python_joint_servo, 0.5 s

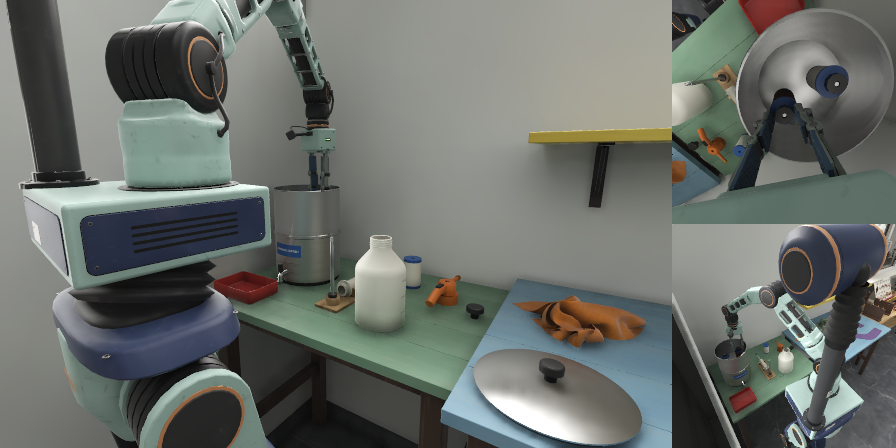R joints -28 46 0 79 0 55 37, 552 278 267, 1 0 -100, 16 99 0, 38. Torso joints 434. Base. Camera -176 -486 388, 71 68 -20, 69 -72 -1
arm.servo_j([-0.492, 0.795, -0.004, 1.374, 0.005, 0.966, 0.650])
arm.gripper.move(0.038)
torso.move(0.434)
base.move(0.000, 0.000, 0.000)

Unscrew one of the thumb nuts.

arm.servo_j([-0.648, 0.813, -0.255, 1.371, 0.227, 0.984, 1.610])
